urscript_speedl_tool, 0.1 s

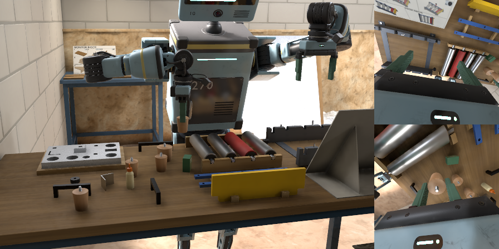R -11 336 1308, 0 100 -1, -6 -1 -100, 42. L 438 179 1271, 1 100 1, -98 1 -20, 110. Base. Camera 1363, 0 27 96, 100 -1 0

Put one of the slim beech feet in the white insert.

speedl(in_tool([-0.273, 0.025, 0.036, 0.00, 0.00, 0.00]), a=5) # right
rq_move(171) # right
speedl(in_tool([0.000, 0.000, 0.000, 0.00, 0.00, 0.00]), a=5) # left
rq_move(0) # left
set_base([0.000, 0.000, 0.00])
